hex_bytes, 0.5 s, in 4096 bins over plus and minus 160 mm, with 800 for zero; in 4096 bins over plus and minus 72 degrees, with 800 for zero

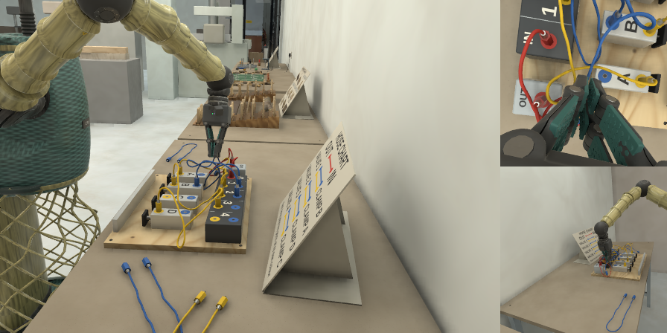R -101 381 1223, -5 95 -30, -98 1 17, 3. Base. Camera 501, 1 33 94, 100 -3 0

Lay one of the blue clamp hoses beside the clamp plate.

8F38A85F27FD7787FDFFF800800800
